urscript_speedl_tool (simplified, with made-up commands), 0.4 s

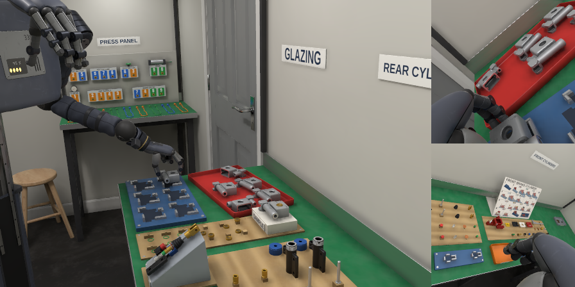R -280 55 758, 0 100 0, 90 0 -44, 96, tips 15 -12 123, 21 106 124, 4 106 125, -13 107 122, -28 104 102. L -182 522 1460, 19 98 5, -95 20 -26, 50, tips 15 -14 125, 23 -79 125, 6 -79 125, -11 -43 56, -22 -42 51. Base. Camera 566, -1 27 96, 100 3 0

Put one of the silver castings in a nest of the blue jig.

right: speedl(in_tool([0.000, 0.000, 0.000, 0.00, 0.00, 0.00]), a=5)
right: rq_move(0)
right: set_thumb([0.000, 0.000, 0.000])
right: set_index([0.000, 0.000, 0.000])
right: set_middle([0.000, 0.000, 0.000])
right: set_ring([0.000, 0.000, 0.000])
right: set_little([0.000, 0.000, 0.000])
left: speedl(in_tool([0.000, 0.005, 0.021, 0.00, 0.00, 0.00]), a=5)
left: rq_move(161)
left: set_thumb([0.000, 0.000, 0.000])
left: set_index([0.000, 0.000, 0.000])
left: set_middle([0.000, 0.000, 0.000])
left: set_ring([0.000, 0.000, 0.000])
left: set_little([0.000, 0.000, 0.000])
set_base([0.000, 0.000, 0.000])
